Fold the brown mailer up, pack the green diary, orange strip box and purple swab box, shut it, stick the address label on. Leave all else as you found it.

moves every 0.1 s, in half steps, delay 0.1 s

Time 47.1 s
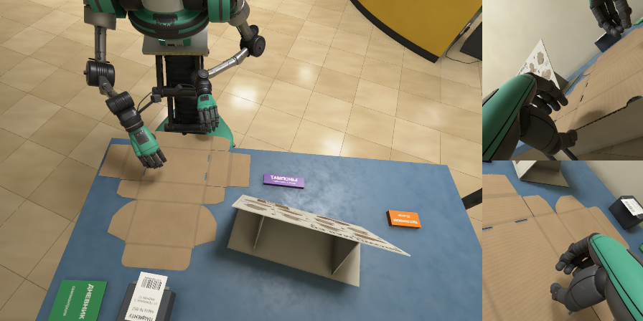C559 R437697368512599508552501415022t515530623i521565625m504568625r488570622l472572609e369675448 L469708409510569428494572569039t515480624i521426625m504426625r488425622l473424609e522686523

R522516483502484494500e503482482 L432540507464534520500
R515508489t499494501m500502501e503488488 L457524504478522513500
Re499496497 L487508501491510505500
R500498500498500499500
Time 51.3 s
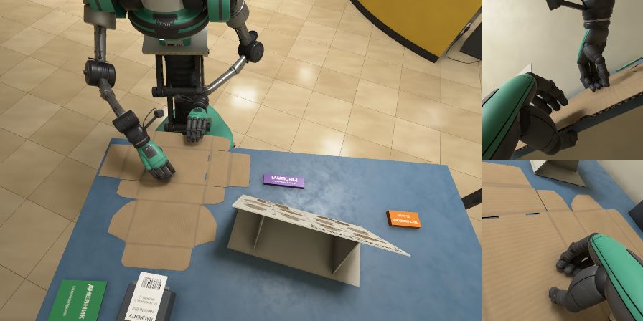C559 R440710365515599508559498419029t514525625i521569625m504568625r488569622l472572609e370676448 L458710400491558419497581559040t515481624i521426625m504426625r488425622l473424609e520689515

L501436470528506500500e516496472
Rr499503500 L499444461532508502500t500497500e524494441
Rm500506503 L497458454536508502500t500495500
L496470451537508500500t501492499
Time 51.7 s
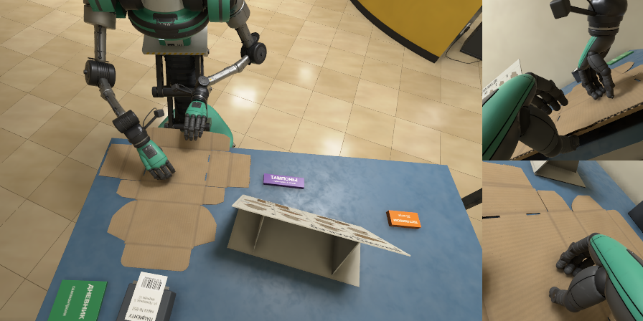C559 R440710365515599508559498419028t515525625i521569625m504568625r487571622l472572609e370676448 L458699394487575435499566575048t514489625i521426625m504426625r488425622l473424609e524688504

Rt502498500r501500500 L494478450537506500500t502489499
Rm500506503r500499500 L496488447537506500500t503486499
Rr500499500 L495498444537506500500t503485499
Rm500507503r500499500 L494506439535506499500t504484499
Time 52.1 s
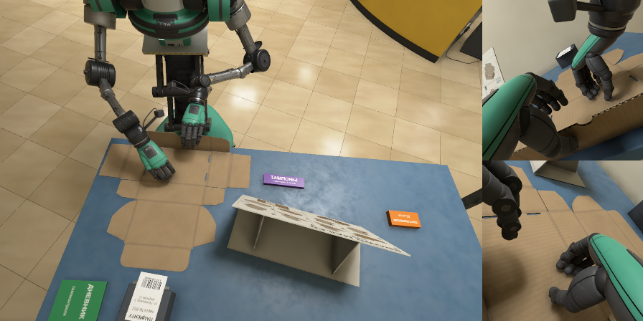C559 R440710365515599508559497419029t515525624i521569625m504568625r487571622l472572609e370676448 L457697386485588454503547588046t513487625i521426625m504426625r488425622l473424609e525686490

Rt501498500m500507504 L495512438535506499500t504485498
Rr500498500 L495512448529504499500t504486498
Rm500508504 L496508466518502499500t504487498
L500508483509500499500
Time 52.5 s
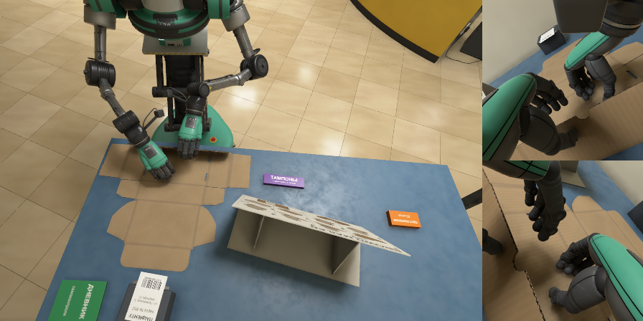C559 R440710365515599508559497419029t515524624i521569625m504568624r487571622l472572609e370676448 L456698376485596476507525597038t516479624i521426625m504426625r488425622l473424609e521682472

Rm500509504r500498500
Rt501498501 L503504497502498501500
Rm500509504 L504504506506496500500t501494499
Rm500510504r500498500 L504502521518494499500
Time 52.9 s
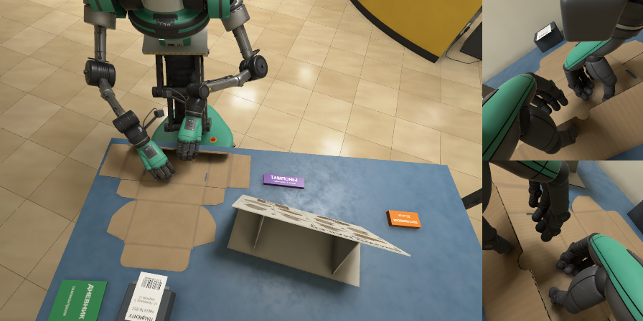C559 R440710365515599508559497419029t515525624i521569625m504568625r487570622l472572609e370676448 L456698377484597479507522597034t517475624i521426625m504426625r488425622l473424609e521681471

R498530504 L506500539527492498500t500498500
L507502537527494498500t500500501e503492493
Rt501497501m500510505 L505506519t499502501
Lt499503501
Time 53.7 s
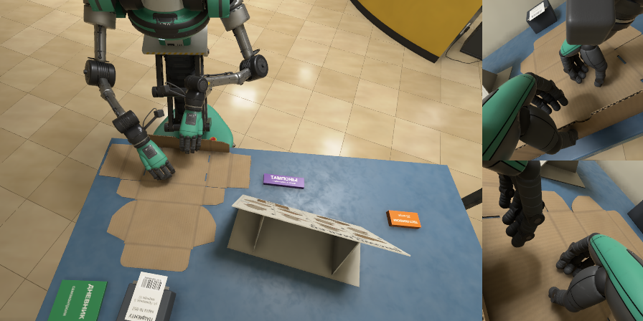C559 R440710365515599508559497419028t515525625i521569625m504568625r487569622l472572609e370675448 L457698385486599494504507600040t516480625i521426625m504426625r488425622l473424609e521680470

Rt501496500 L500504494t499500500
Rm499513505 L501504492
Rt500497500 L502506490
Rm500513505
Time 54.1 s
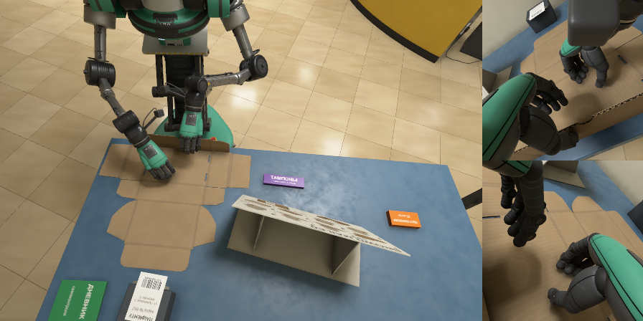C559 R440710365515599507559497419031t516523624i521569625m504568625r487570622l472572609e370675448 L457698384486599494503507600042t515482625i521426625m504426625r488425622l473424609e521680470

Rt500499500 Lt499497499
Rm500514505
R498530504507500503500t499500501 Lt499496499
R495514502t499495500i500505500m500520504r500505500l500505500 L501502498502500501500t500499500i500504500m500505500r500505500l500505500
R486474498508502501500t499488500i500511500m500527503r500511500l500509500 L504504502510502502500
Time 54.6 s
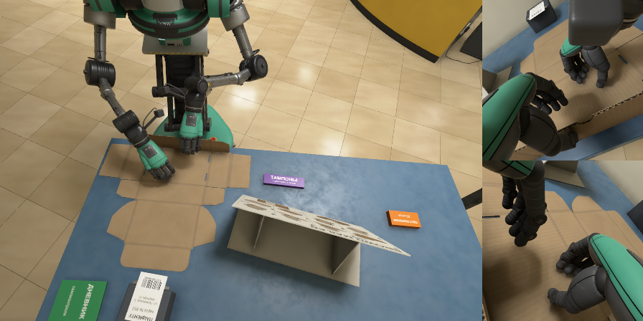C559 R439710365515599508559498419034t516522625i521570625m504570625r487571622l472573609e370675448 L457698384486599494503506600041t515482624i521427625m504427625r488426622l473425609e521680470

R476442495512508496500t499485499i500514500m500533500r500513500l501511500 L505504504516504502500i500504500m500505500r500505500l500505500
R470430494520520489500t500491500m500512498r500510500l501507500 L501502507516504502500i500504500m500505500r500505500l500505500
R466444499528530483500t500497500m500493498 L500500511516504502500i500504500m500505500r500505500l500505500
R462456502534536479500m500486499l499503500 L502498512514504502500i500504500m500505500r500505500l500505500
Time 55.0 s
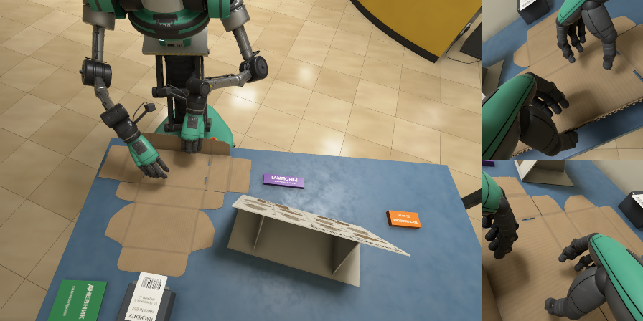C559 R434698365524595519547505412066t515509624i521584625m504595626r487584622l473584609e368673446 L458699386484599506506495600034t515482624i521432625m504434625r488433622l472432609e520679468

R462462502535538477500l499503500 L502500512512504503500i500504500m500505500r500505500l500505500
R462466502537540478500m500495499 L501502509508502501500i500504500m500505500r500505500l500505500
R462466504536540480500 L501502507506500500500i500504500m500505500r500505500l500505500
R464466505534540479500m500499500 L501502507i500504500m500505500r500505500l500505500
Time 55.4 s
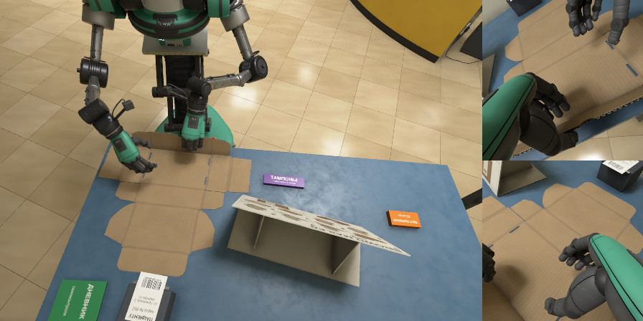C559 R427689366546583532523524406060t515509624i521584625m504584625r487585622l472587609e366673447 L458699388483598513508488599028t515482624i521437625m504440625r488439622l472438609e520679467

R463466507535540477500 L501502509i500505500m500505500r500505500l500505500
R463466507535538477500 L501502509i500505500m500505500r500505500l500505500
R461468506535538477500 L501502507t500501500i500505500m500506500r500505500l500505500
R460472503537538478500 L500502506i500505500r500505500l500504500
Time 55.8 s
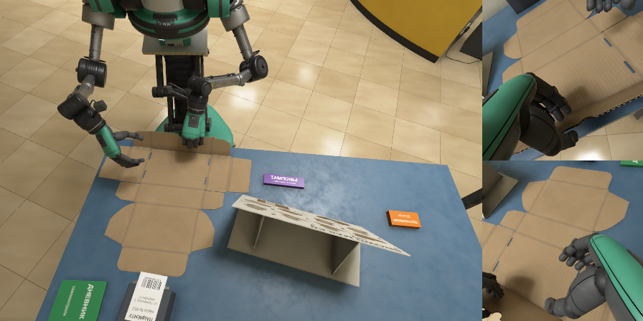C559 R420682367566567534503543410060t515509624i521584625m504584625r487585622l472587609e364674448 L458699389483598514508488599023t515482624i521442625m504446626r487445622l472444609e521679468

R456476502537540478500 L500500506i500505500
R451482499535540477500 L498500506i500505500
R444492495533538477500 L493500508t500490499i500502499m500502499
R435500489534538475500 L478500517t500493500i500501500m500501500
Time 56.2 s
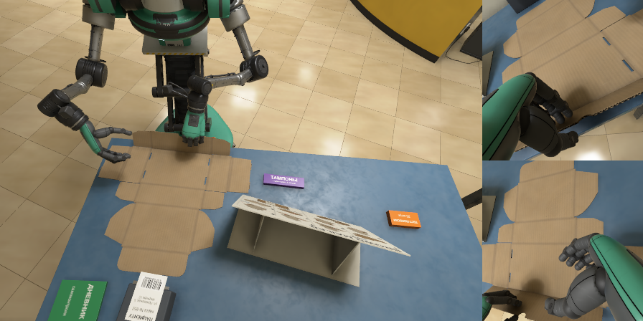C559 R409677367587543524487568428060t515509624i521584625m504584625r487585622l472587609e362675450 L458700391483598514507488599016t515480624i521449625m504449626r488449622l472447609e521679469

R428508486534538475500 L466500525t500490500i500501500
R423516482534538475500 L460500529t500495500i500501500r500502500l500502500
R418522478535538473500 L459500531t501488498i500505498m500504498r500504500l500504500
R412532473535538473500 L459500531t502482495i499508496m500506496
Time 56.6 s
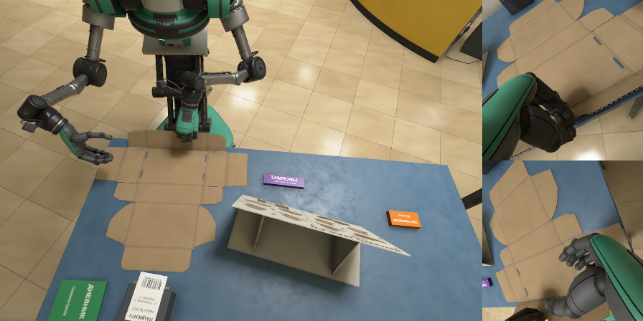C559 R394679362598520506485587452060t515509624i521584625m504584625r487585622l472587609e359676452 L450699396483598513508488599009t515474624i521451625m504448626r487451622l472449609e518681469

R406538471533538472500 L459498531t502480494i499508496m501507496
R402540469532538474500 L457500532t502480494i499507497m501510496r501504498
R402540469532538474500 L459502533t501482495i499509497
R403540467532538474500 L459502533502502501500
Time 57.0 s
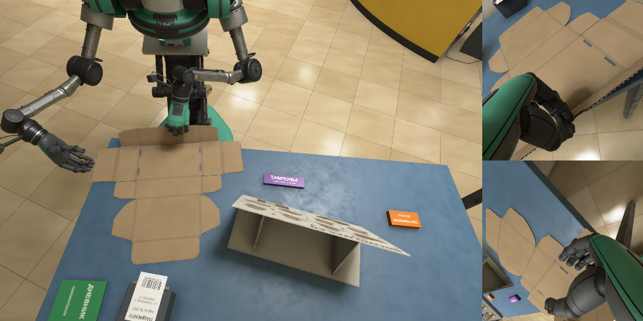C559 R373686355598501481494597478060t515509624i521584625m504584625r487585622l472587609e355673451 L441699403483598513507489599004t516470624i520452624m503450626r488455621l472451609e513683469

R421532472527534476500 L459504533
R457518485516520487500 L457504532
L465504529
L481502516
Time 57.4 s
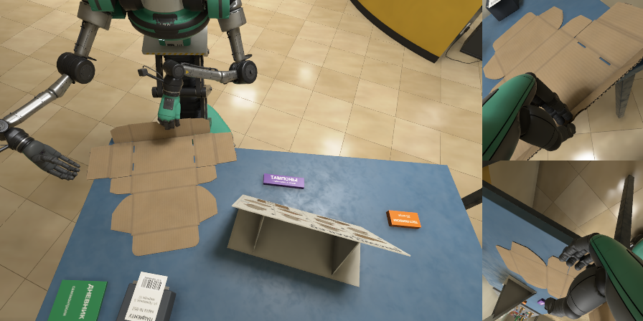C559 R362691351594494466503600491060t515509624i521584625m504584625r487585622l472587609e351668448 L433699409483598513508489599004t516471624i520452625m503451626r488456620l472451609e509685469

Lt499481494m501506497
hold
L500504500
Lt500474490i500514493m502508495
Lt502466485i499519490m502511494r500502499
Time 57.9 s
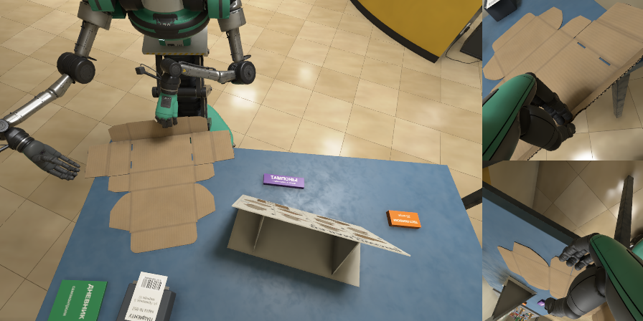C559 R362691351594494465503600491060t515509624i521584625m504584625r487585622l472587609e352668448 L432699410483598513508488599004t516470624i520452625m503451626r488456620l472451609e508685469

L499504502t502465484
L498506504503504499500
L498506506503508499500t501467485m502509495
L498506506502512501500
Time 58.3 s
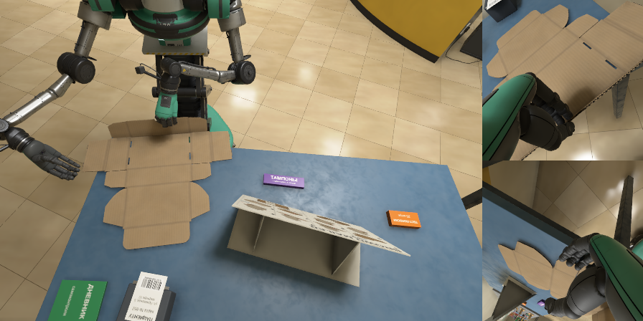C559 R362691351594494466503600491060t515509624i521584625m504584625r487585622l472587609e352669448 L432699410484598513510488599000t515467623i521453624m503454625r488457620l472451609e508685469

L497504507502514501500
L496504509503514499500
L494504509501514498500
L494504509500516500500
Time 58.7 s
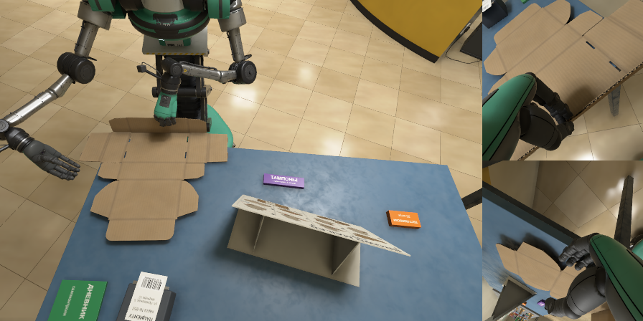C559 R362691351594494466503600491060t515509624i521584625m504584625r487585622l472587609e352669448 L431699412485598515519488598000t515467623i521453624m505453625r488457620l472451609e509685469

L496504509502516501500t501470486r501502499
L496504509502514501500e510494496
L494502509502514501500i498519489r500501500
L496502509502516501500
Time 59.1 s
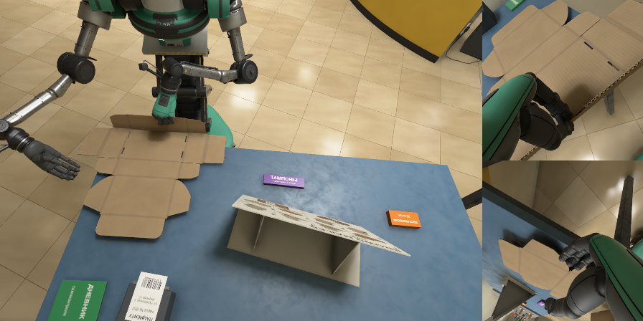C559 R362691351594494466503600491060t515509624i521584625m504584625r487585622l472587609e352669448 L430699414486598516528488595000t516467623i521453624m505453625r489458619l472451609e511684469

L497502507501514498500
hold
hold
hold
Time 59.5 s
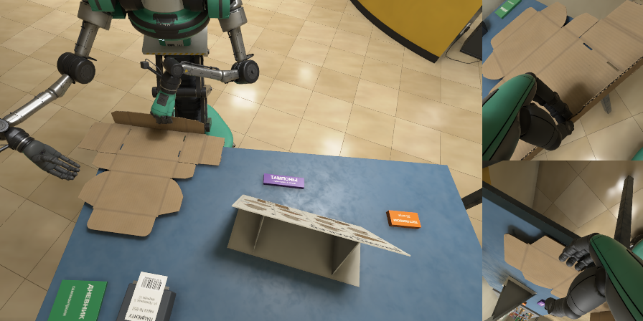C559 R362691351594494466503600491060t515509624i521584625m504584625r487585622l472587609e352669448 L429699415488598517535488593000t516466623i520453624m505454625r488458620l472451609e512684468

R503506499502500501500 L500504494497498501500
R504510495506500502500 L498508488493494501500
R507512494507498503500 L499510487491494501500
R507512492507498503500 L499510491490494503500t501471487i498520489m499506496r501501499
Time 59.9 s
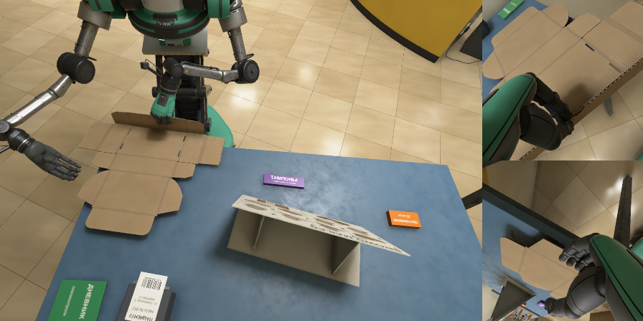C559 R363692350594496466502600493060t515509624i521584625m504584625r487585622l472587609e352667447 L429700414487598513533491594000t516466623i520453624m505454624r488458620l472451609e512684469

R507512492506500502500 L501514498488496502500
R512512492506500502500 L502516505488498502500m500505497
R522510489506500502500 L503516508487498501500m502503498
R529508486504500502500 L503514510487498501500
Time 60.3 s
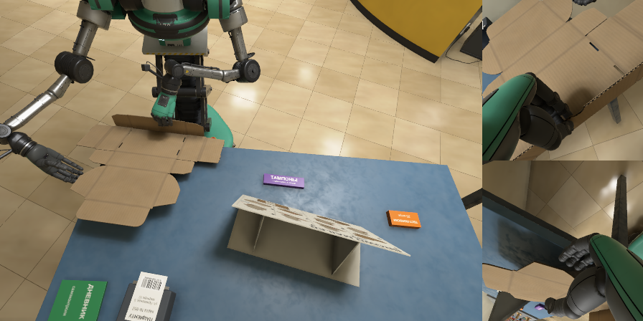C559 R365695349594499466500600498060t515509624i521584625m504584625r487585622l472587609e353665444 L429702413486599505531500595000t516466623i521453624m503455624r489457620l472451609e514685473

R540506482504500502500 L501510507491500501500
R549502479 Lm500505497r500502498
R556502479
R557500478
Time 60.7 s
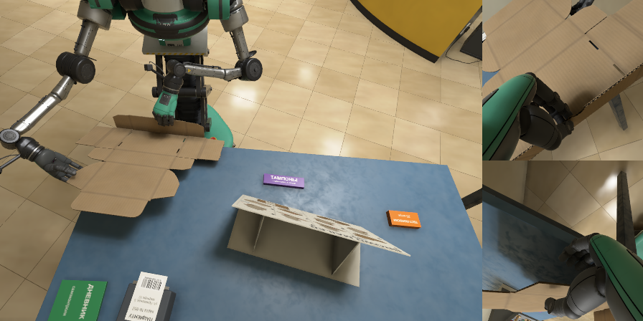C559 R374696345594500466500600500060t515509624i521584625m504584625r487585622l472587609e357664442 L429703415485599500531505595000t516466623i521453624m504454624r489457619l472451609e516686475

R559500476
R557500478 Lm501504498
R536500486
hold
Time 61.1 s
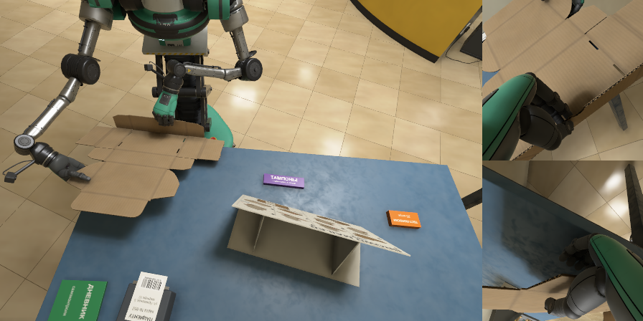C559 R386696340594500466500600500060t515509624i521584625m504584625r487585622l472587609e363662439 L429703415485599500531505595000t516466623i521453624m503454624r488457619l472451609e516686475

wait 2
Lt500472488
hold
L502496496503500499500
L500488494
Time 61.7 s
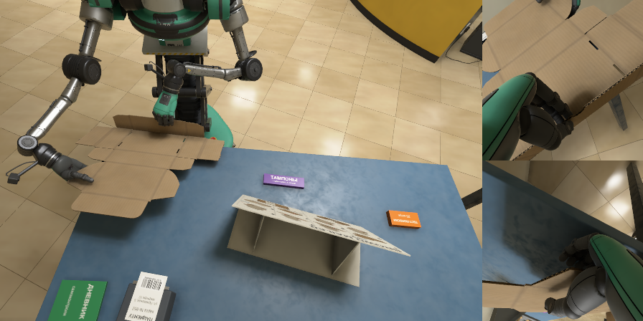C559 R387696340594500466500600500060t515509624i521584625m504584625r487585622l472587609e363662439 L429703415485599500531505595000t515466623i521453624m504454624r488457619l472451609e515686475

L499486491503498499500
L499488491
L497490490502498501500
L497494490502496501500
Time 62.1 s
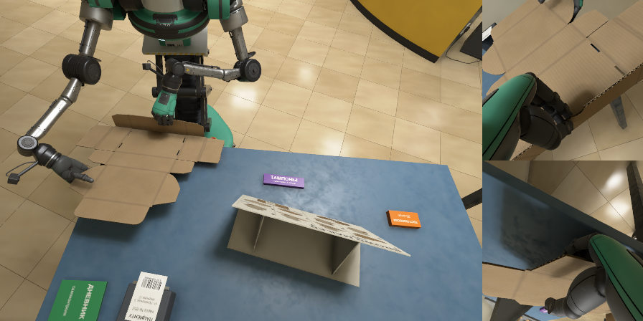C559 R386696340594500466500600500060t515509624i521584625m504584625r487585622l472587609e363662439 L429701413486599501529503596000t515466623i521453624m504454625r488457619l472451609e514685473

L496496488503494499500
L498498488503494499500
L499500493
hold
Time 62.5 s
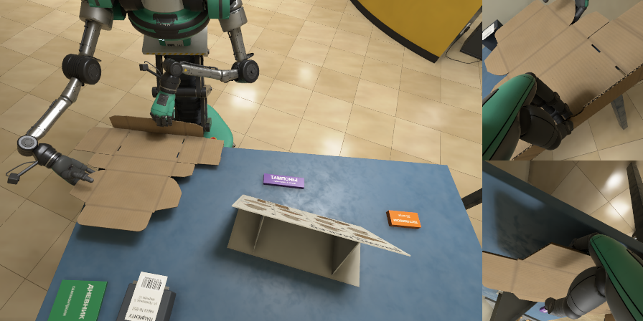C559 R386696340594500466500600500060t515509624i521584625m504584625r487585622l472587609e363662439 L428700411486599502526501597000t515466623i521453624m504454625r488457619l472451609e511685471

Li497521488m501504499r501503498
Rl501500500
L499502502498500499500t500475490i498518491m501503499
L502506512487500501500t499478492i498515492m500502499r500502499
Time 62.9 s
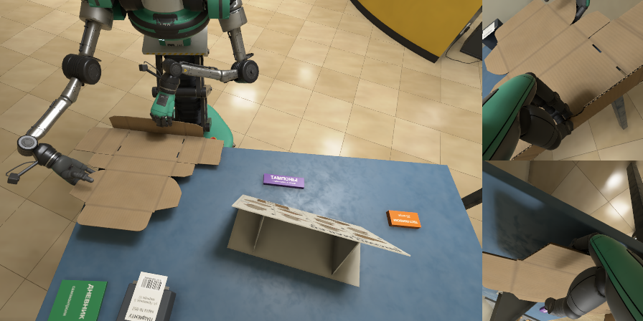C559 R387696340594500466500600500060t515509624i521584625m504584625r487585622l473587609e363662439 L428700411486599502526502597000t515466623i521453624m504454625r489457619l472451609e511685471

L504510523475500503500t498481493m500501499r500501499
Rl499500500 L505512530469500502500t498483494
L505512530469500502500t498484495i499514493m500500499
L504508521480500503500t498485495m500500501
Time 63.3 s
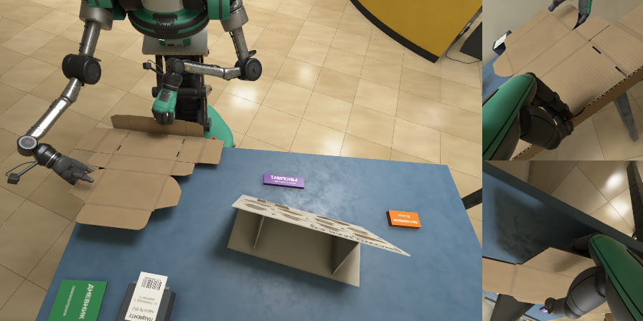C559 R387696340594500466500600500060t515509624i521584625m504584625r487585622l473587609e363662439 L429701415484598484525519595000t514467623i520453624m504453625r488456619l472451609e518687480

Lt499486495r500501500
hold
Lt499486496i500513494m500501499
Lt499489497i500509496
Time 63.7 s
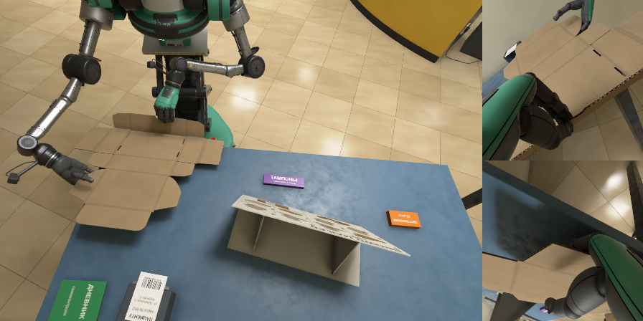C559 R386696340594500466500600500060t515509624i521584625m504584625r487585622l472587609e363662439 L429702416483596478525525593000t514468623i519454624m504453626r488457619l472451609e519687482

Lt500496499i500503499m500500499r500500499
Lt500500499i500499500m500499501r500499500
Lt500501500i500499500m500498501r500498500l500498500
Lt500501500i500498500m500498501r500497501l500497500
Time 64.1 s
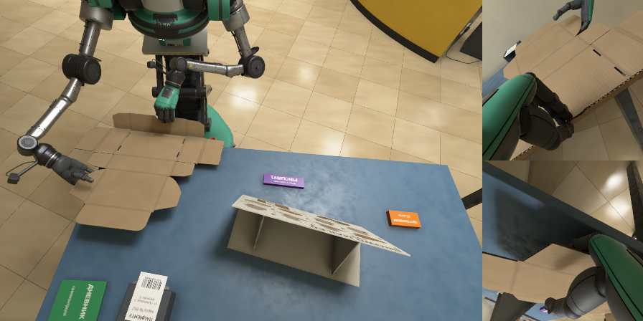C559 R387696340594500466500600500060t515509624i521584625m504584625r487585622l472587609e363662439 L429702416483596479525525593003t514470624i519453624m504452626r488456619l472451609e519687482

Lt500501500i500497500m500497500r500497500l500496500
Lt500504500i500491501m500493500r499492501l500494500
Lt501510500i500485500m500483499r499480502l500483500
Lt501514501i501483501m500479500r499477502l501483500
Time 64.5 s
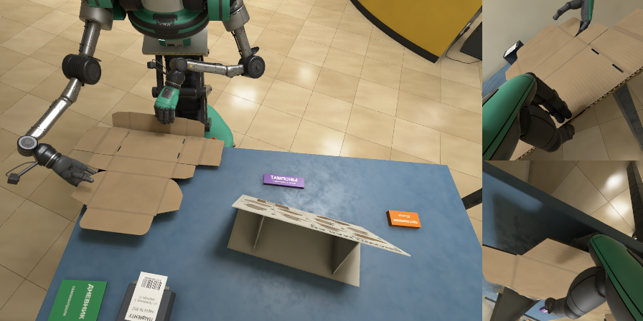C559 R387696340594500466500600500060t515509624i521584625m504584625r487585622l472587609e363662439 L429702416483596479525525593016t514475624i519444625m504443626r487445620l472441609e519687482

Rl501499500 Li501482501m500486499r500484501l500486500
Lt500505500i501488501m500490499r500489501l500489500
Lt500499500l500493500
Lt500497500m500497500
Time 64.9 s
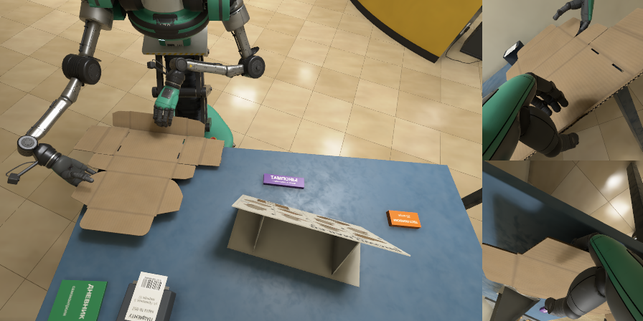C559 R387696340594500466500600500060t515509624i521584625m504584625r487585622l473586609e363662439 L429702416483596479525525593043t515484624i520426625m504426625r487426622l472424609e519687482

Lt500497500
hold
Rl499500500
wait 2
L500496500
L502482505502498501500
Rl500501500 L504462512503498503500
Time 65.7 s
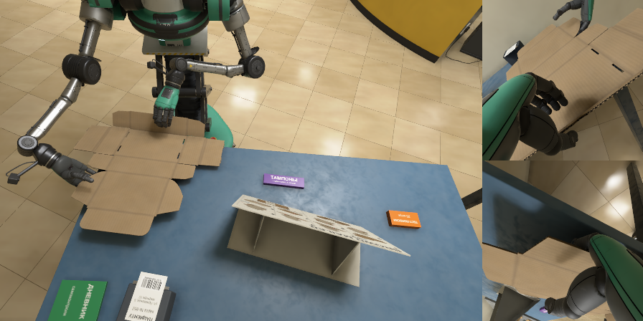C559 R387696340594500466500600500060t515509624i521584625m504584625r487585622l472587609e363662439 L429702416483596479525525594041t515481624i521426625m504425625r487425622l472423609e519687482

L506444517506496507500e497496486
L507436516509496506500
L504438500506504500500
Rl500499501 L502450475507514494500
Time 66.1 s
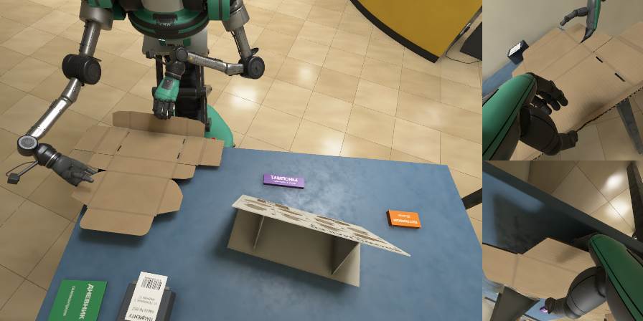C559 R387696340594500466500600500060t515509624i521584625m504584625r487585622l472588609e363662439 L431690419480597483522522595041t515481624i521426625m504425625r487425622l472423609e517686478

L499468439506526485500
L496482410505538478500
Rl501500500 L494496407501544477500
Rl501499500 L494506420496546479500
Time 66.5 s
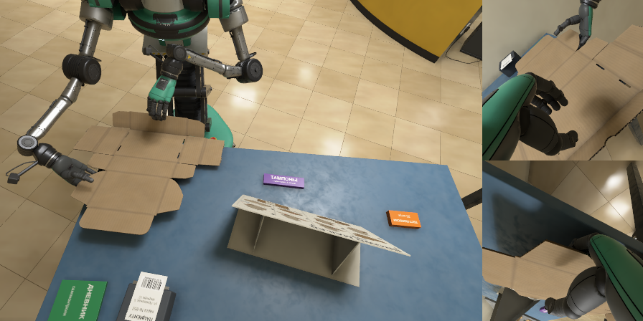C559 R387696340594500466500600500060t515509624i521584625m504584625r487585622l472587610e363662439 L430684406490599490544514589041t515481624i521426625m504425625r487425622l472423609e514679463

Rl500500499 L493524443489548478500
L490538461484550481500
L490548470483550482500
Rl500499500 L491552475483548482500
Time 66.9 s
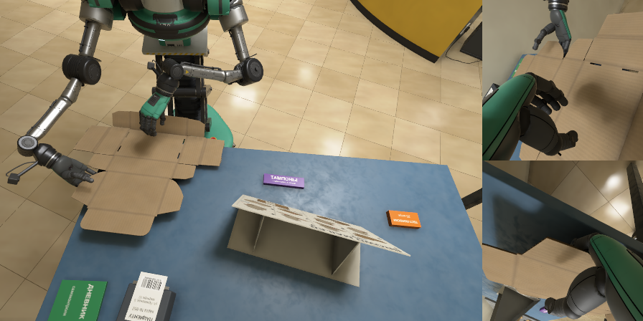C559 R387696340594500466500600500060t515509624i521584625m504584625r487585622l473587609e363662439 L429688395500599485571510570041t515481624i521426625m504425625r487425622l472423609e515674458

Rl500499500 L493556480484540485500
L494560487489530491500
L497562492493516495500
Rl500499501 L499560497
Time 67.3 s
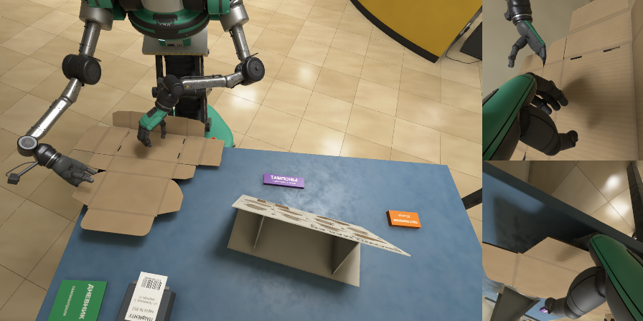C559 R387696340594500466500600500060t515509624i521584625m504584625r487585622l473587609e363662439 L428700390505597475589507545041t515481624i521426625m504425625r487425622l472423609e516673457

L499546502
L501532503
Rl500499500 L501528503i501499500
Rl500499500 L501530503
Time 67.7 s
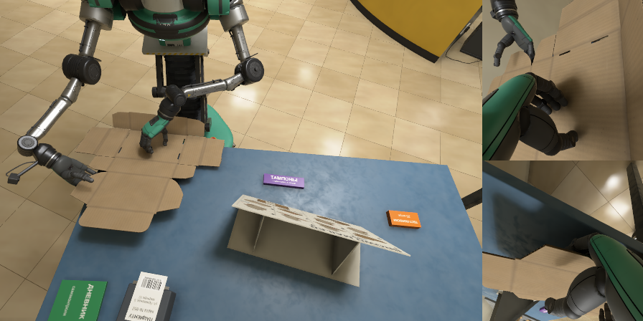C559 R387696340594500466500600500060t515509624i521584625m504584625r487585622l473587609e363662439 L427709389504596473590508543040t514481624i520426625m504425625r487425622l472423609e515675459

L502532501
Lt503499501
Li501500500
Lt503494500i500503500m500502500
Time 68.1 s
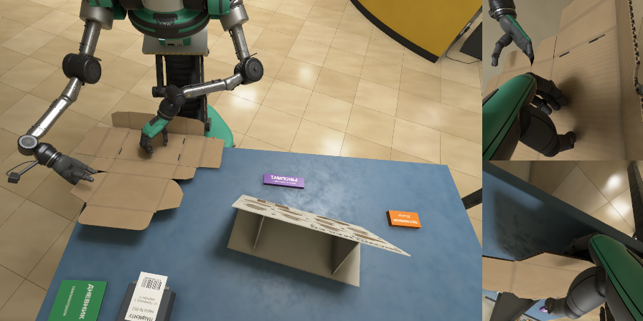C559 R387696340594500466500600499060t515509624i521584625m504584625r487585622l473588609e363662439 L427709390505596473590507543041t512481624i521426625m504425625r487425622l472423609e515676459

R501500498500500500500 Lt504489499i500505499m500503499
R500496504486498498500l499498501 Lt504488498i500506499m500503499
R501490513472496500500 Lt504489499
R501488518466494499500l499497501 L503526497t503493499i500502500
